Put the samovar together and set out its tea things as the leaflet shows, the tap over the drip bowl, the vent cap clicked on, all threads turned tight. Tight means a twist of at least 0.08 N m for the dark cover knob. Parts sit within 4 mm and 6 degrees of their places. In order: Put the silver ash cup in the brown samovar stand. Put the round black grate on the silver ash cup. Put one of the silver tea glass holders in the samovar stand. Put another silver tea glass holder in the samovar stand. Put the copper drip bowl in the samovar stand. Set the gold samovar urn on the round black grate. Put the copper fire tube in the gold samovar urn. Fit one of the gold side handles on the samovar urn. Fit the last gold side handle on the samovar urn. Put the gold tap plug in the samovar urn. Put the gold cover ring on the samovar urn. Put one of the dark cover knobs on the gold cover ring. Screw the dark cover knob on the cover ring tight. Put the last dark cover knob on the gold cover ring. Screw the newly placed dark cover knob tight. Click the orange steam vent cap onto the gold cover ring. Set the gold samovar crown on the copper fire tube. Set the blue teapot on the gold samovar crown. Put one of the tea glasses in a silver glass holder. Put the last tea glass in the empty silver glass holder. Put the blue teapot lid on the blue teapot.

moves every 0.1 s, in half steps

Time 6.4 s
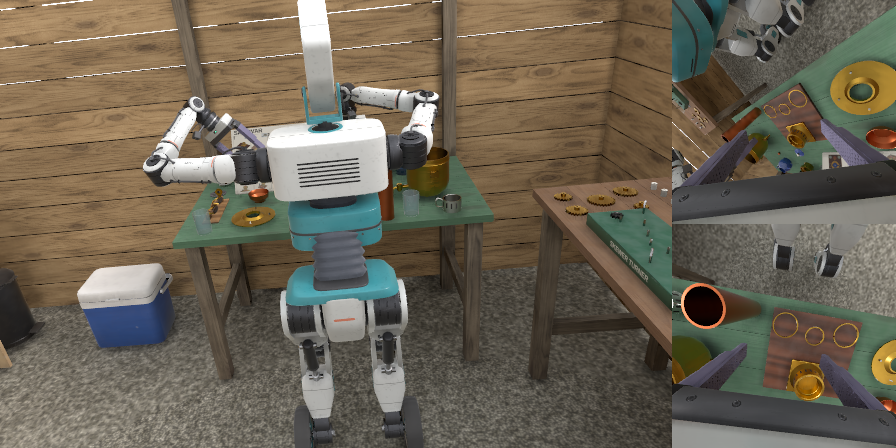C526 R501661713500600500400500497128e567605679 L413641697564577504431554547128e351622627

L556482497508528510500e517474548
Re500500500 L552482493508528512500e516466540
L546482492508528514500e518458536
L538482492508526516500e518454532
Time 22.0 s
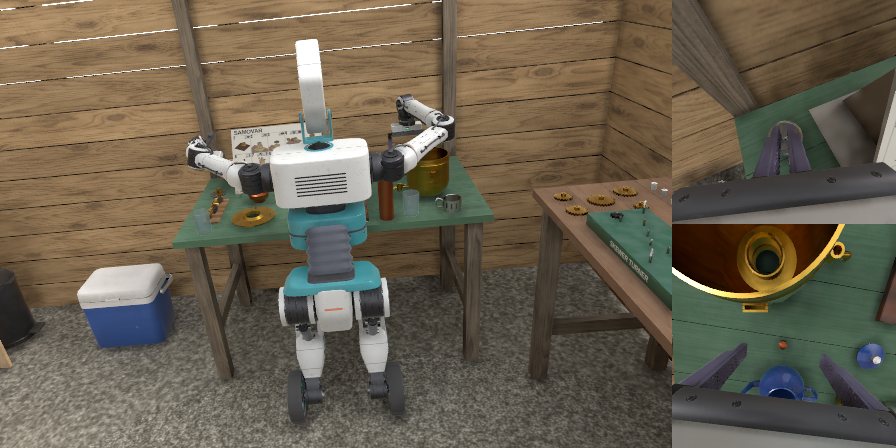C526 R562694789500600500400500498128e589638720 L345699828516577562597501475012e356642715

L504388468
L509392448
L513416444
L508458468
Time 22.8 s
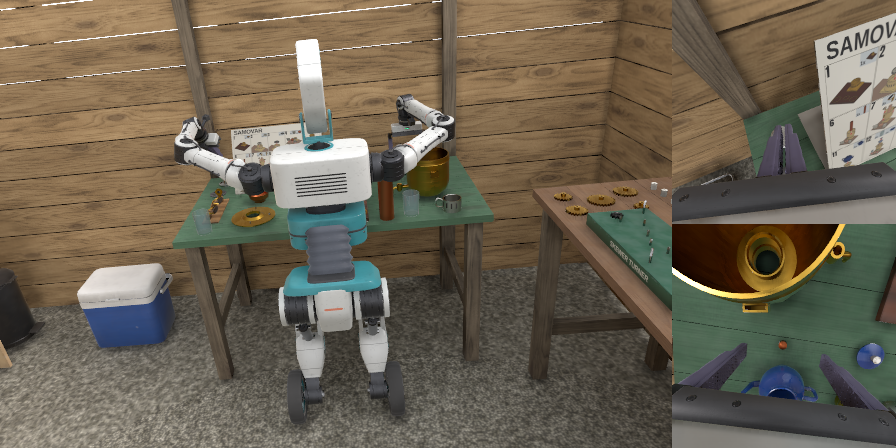C526 R562694789500600500400500498128e589638720 L347678818516577562597500475005e349631702

L494524500500500500521
L488548500
L486566500
L484574500
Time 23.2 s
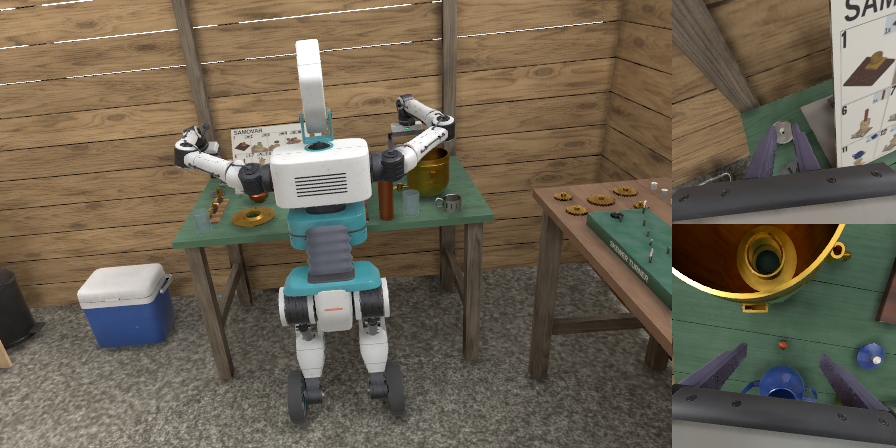C526 R562694789500600500400500498128e589638720 L345687818516577562597500475026e348635702

L484570500
L486554500
L492532502
L496514502
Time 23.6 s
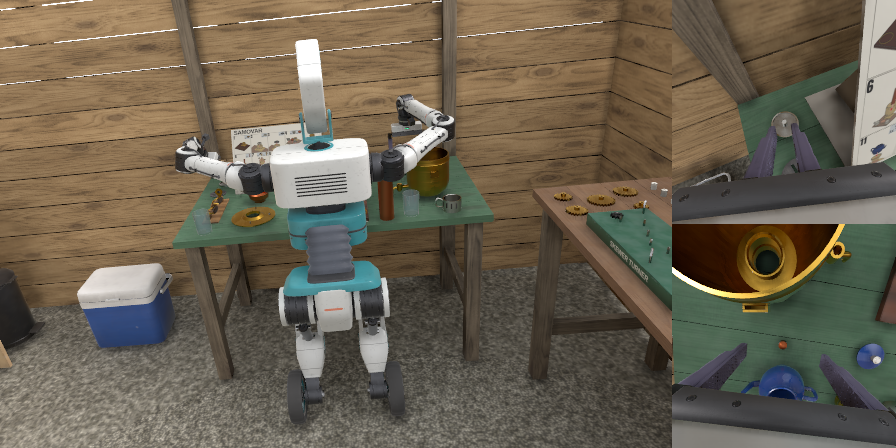C526 R562694789500600500400500498128e589638720 L342699818516577562597500475026e347641703

hold
hold
hold
L502506504
L506514512
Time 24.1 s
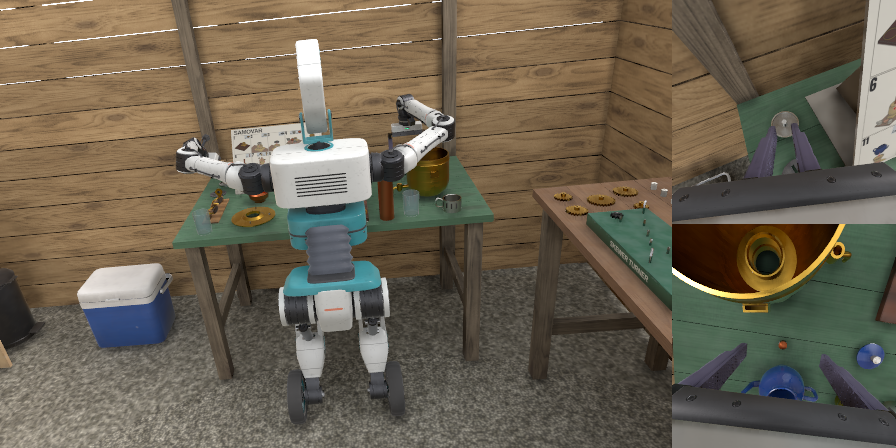C526 R562694789500600500400500498128e589638720 L342701819516577562597500475026e348641703

L508526522
L508534528
L508538532
L508538532
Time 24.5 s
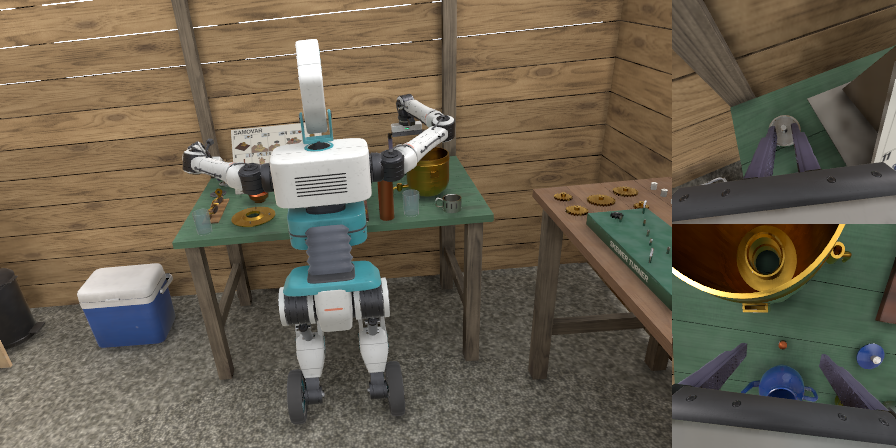C526 R562694789500600500400500498128e589638720 L344708825516577562597500474026e352645710

L506530524e522516532
L504520516e516510522
Le508500512
hold
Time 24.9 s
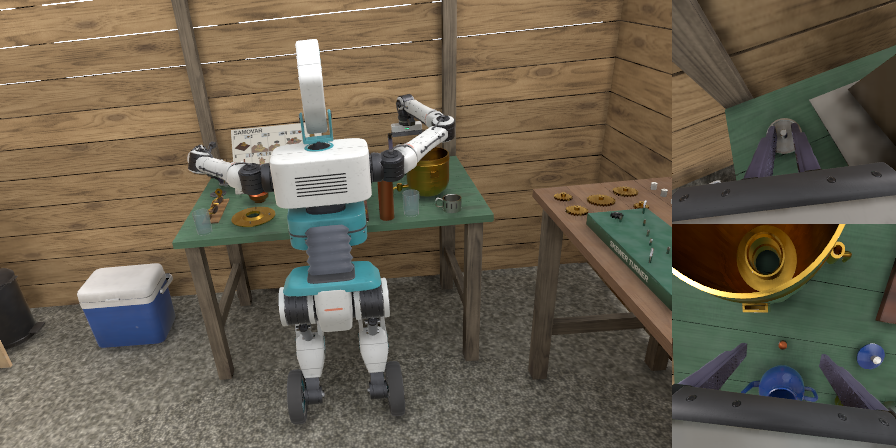C526 R562694789500600500400500498128e589638720 L345712828516577562597500474026e356647715

L500498500
L500502500500500500482
hold
L500500500
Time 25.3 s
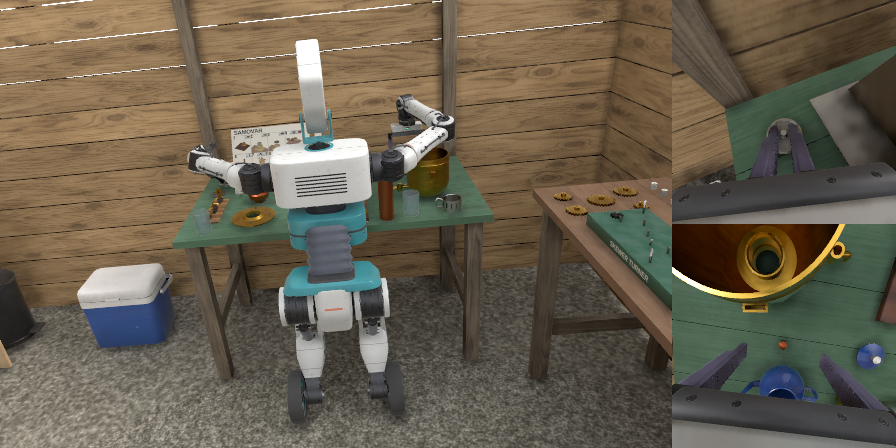C526 R562694789500600500400500498128e589638720 L345712828516577562597500474018e356647715

hold
hold
hold
L500498500500500500496
L500498500500500500504
hold
hold
hold
L500500500
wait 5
L500484500
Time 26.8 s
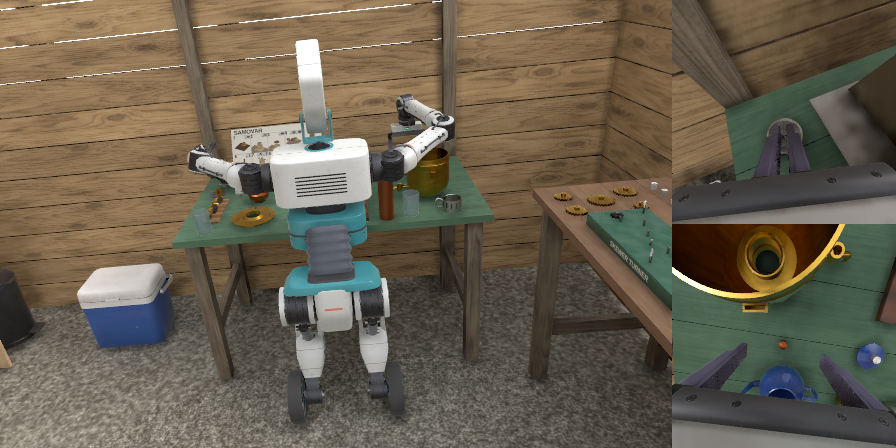C526 R562694789500600500400500498128e589638720 L345712828516577562597500474011e356647715

L500466500
L500434496
L500410490
L504388476
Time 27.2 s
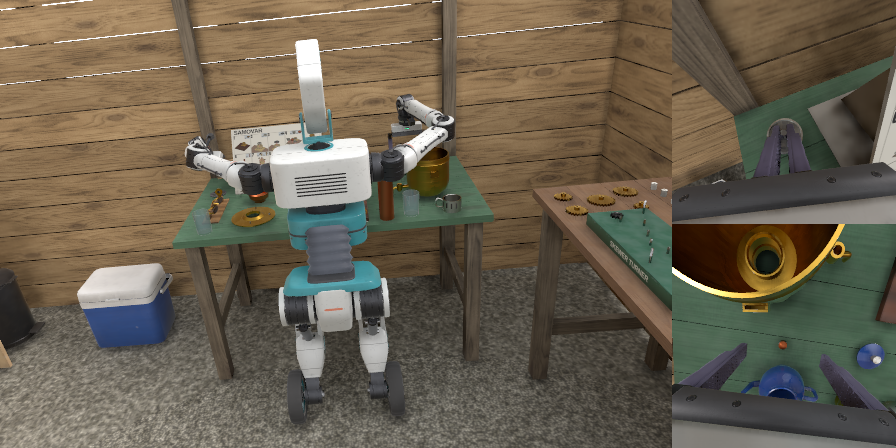C526 R562694789500600500400500498128e589638720 L345699827516577562597500475011e354641713

L510382460
L515388436e463448428
L527404418500502498500e459460412
L547426401500512498500e457486408
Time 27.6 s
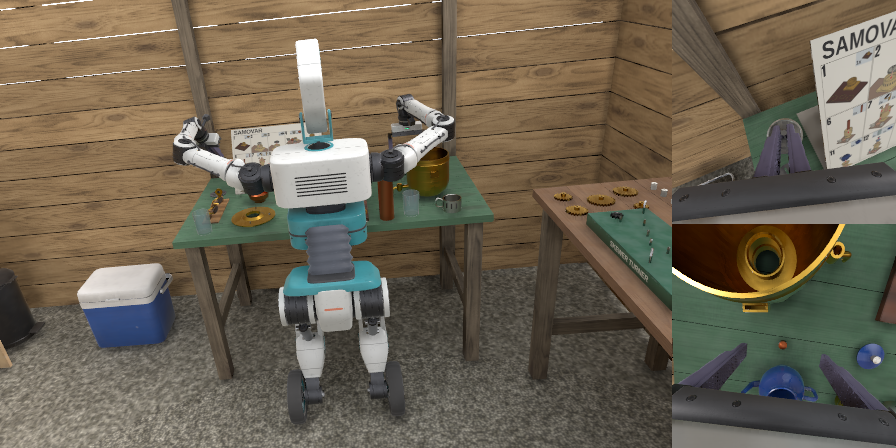C526 R562694789500600500400500498128e589638720 L348675814516576562597501475011e347630698

L565446395498524498500e461512414
L581466395498536498500e469522428
L595480399498546500500
L609492405498554500500
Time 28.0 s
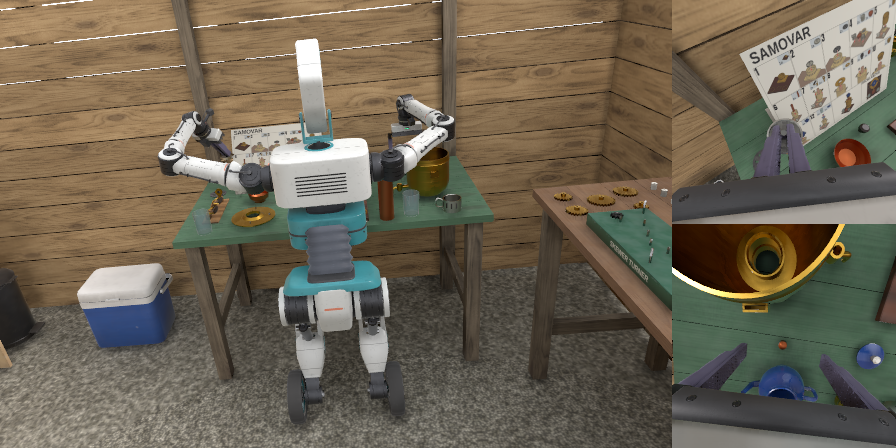C526 R562694789500600500400500498128e589638720 L365666792530577557588501452011e340634681

L617498413498560498500
L625504421500564498500
L629508429500568498500
L631512435498570500500e512476532
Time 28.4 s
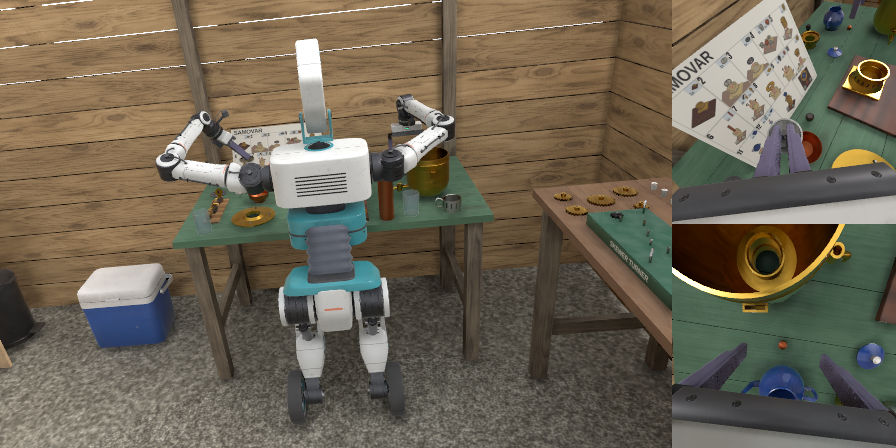C526 R562694789500600500400500498128e589638720 L391667775552577538558501418011e339637680

L633514441498572500500e521464548
L633516447500572498500e529464564
L634518453500570498500e539466578
L632520457500568498500e551466589
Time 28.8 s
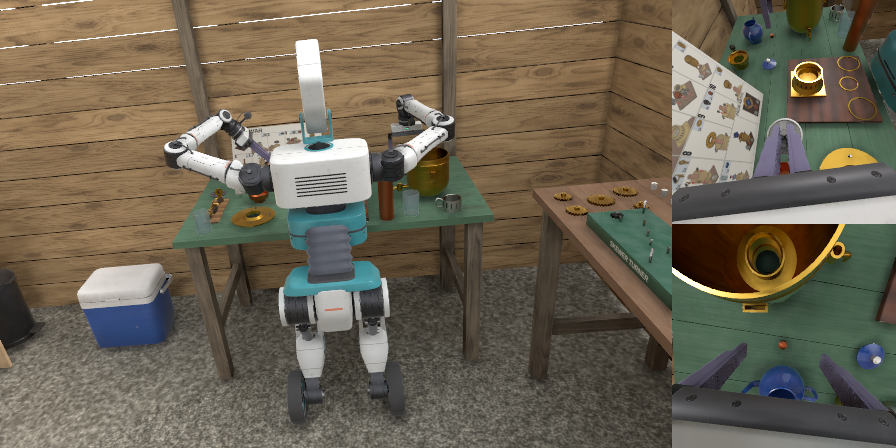C526 R562694789500600500400500498128e589638720 L420670763563577506508500400011e345629693

L630522459500568498500
L628524463500566498500
L626528467500560498500
L624532467500554498500e591512597
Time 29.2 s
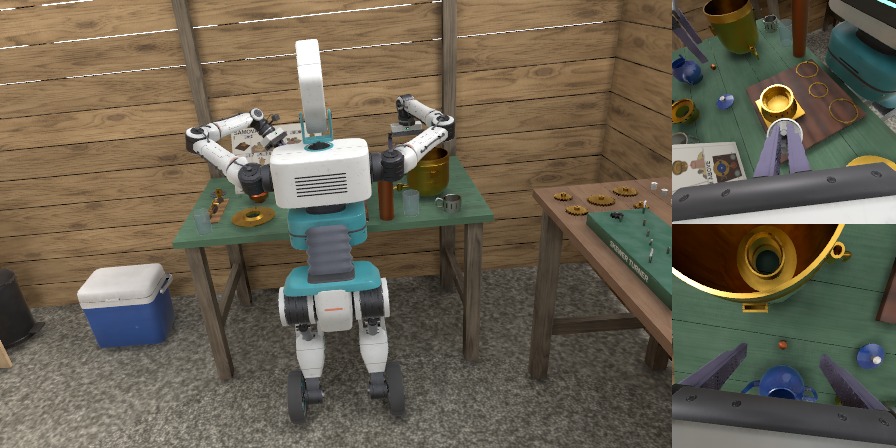C526 R562694789500600500400500498128e589638720 L448676755559577474460500408011e361625715

L620534469500550498500e597522589
L608536471500540500500e591534575
L590536475500530500500
L560530481500518498500
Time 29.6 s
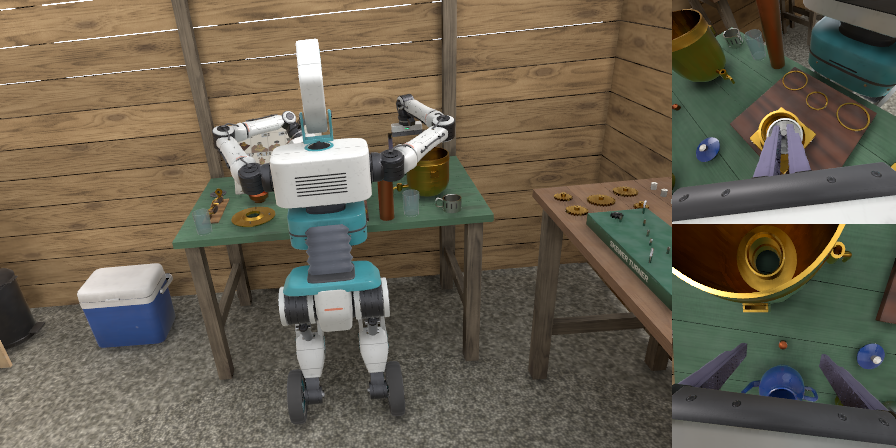C526 R562694789500600500400500498128e589638720 L471684749547577457433499426011e381631732

L532522490500510498500
L512510496
hold
hold
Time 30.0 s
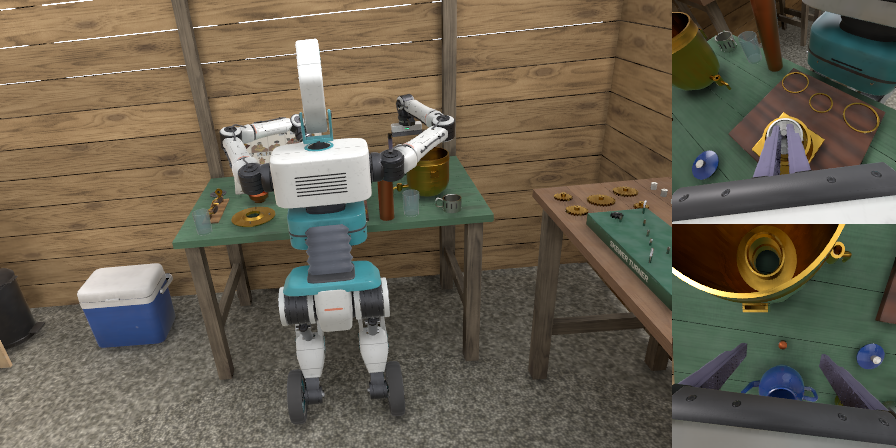C526 R562694789500600500400500498128e589638720 L476687748546576454430500429011e385633734

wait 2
L500500500
L500504500502500500500
L500510500502500502500
L500512500502500502500
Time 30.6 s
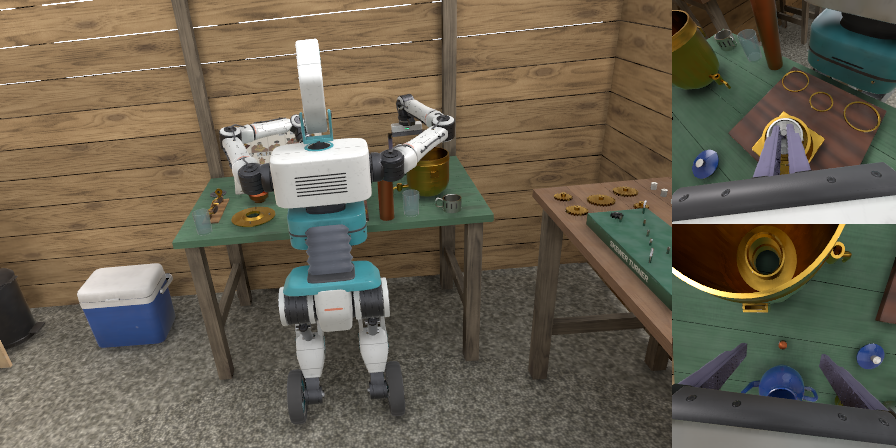C526 R562694789500600500400500498128e589638720 L476688748545577455430500429011e384633734

L500510500
L500510500
L498510500
L500510500
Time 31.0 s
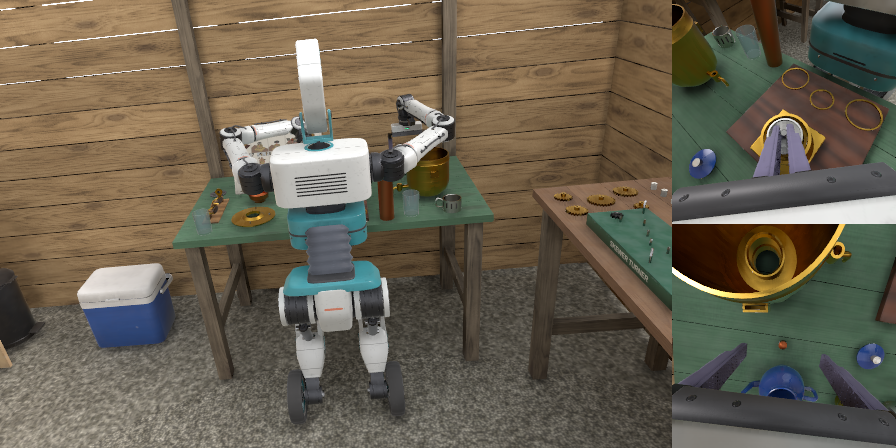C526 R562694789500600500400500498128e589638720 L476690748545577456430500429011e384634734

L500510500
L500510500
L500510500
L500510500
